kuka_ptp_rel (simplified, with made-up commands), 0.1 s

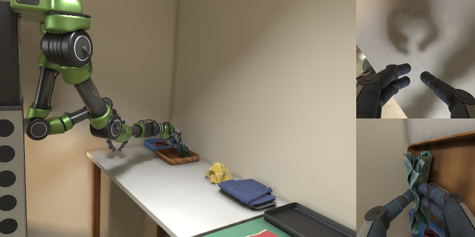R joints -43 30 53 -99 -34 -79, 703 190 894, 75 11 -66, -65 -10 -75, 0, tips 0 -8 146, 12 8 148, -12 9 148. L joints 15 -21 131 23 -77 145, 375 256 867, 0 -1 -100, 93 -37 0, 15, tips 0 16 145, 12 -16 147, -12 -15 147. Torso joints 630. Base. Camera -37 -1337 1376, 42 89 -20, 91 -42 6

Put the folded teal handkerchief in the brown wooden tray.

R: PTP_REL {A1 0.00, A2 -0.30, A3 1.22, A4 5.12, A5 -0.03, A6 -4.59}
L: GRIP(15.1)
